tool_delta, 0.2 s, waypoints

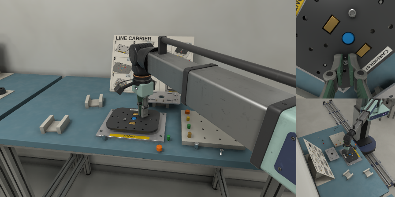R -21 386 626, 0 100 0, -55 0 84, 9. Base. Camera 1279, 0 46 89, 100 0 0

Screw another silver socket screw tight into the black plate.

R500500500500500572491 B500500500
